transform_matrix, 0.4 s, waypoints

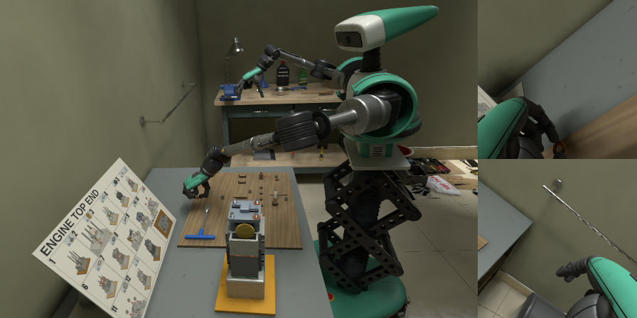R 507 -245 321, 0 1 -100, 98 17 1, 96, tips 15 -13 123, 23 104 125, 6 106 125, -10 40 66, -22 39 59. L 631 258 43, -1 0 -100, -98 -20 1, 5, tips 18 -32 107, 18 -60 107, 7 -45 63, -10 -42 56, -22 -42 51. Base. Camera 265 1081 646, 21 -87 -44, -98 -21 -4
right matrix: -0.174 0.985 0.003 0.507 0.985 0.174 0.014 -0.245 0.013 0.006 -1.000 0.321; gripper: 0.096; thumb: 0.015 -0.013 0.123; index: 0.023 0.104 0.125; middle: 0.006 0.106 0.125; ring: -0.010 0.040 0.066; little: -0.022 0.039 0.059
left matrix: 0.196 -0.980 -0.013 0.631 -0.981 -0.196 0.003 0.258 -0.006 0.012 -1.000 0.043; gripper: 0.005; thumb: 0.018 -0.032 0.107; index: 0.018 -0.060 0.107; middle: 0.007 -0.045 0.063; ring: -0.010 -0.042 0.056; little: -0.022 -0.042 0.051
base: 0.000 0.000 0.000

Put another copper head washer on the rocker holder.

right matrix: -0.174 0.985 0.003 0.508 0.985 0.174 0.014 -0.245 0.013 0.005 -1.000 0.321; thumb: 0.015 -0.012 0.123; index: 0.023 0.106 0.125; little: -0.021 0.039 0.059
left matrix: 0.194 -0.981 -0.012 0.631 -0.981 -0.194 0.003 0.258 -0.006 0.011 -1.000 0.054; gripper: 0.000; thumb: 0.019 -0.037 0.104; index: 0.019 -0.054 0.105; ring: -0.010 -0.043 0.056; little: -0.022 -0.042 0.050
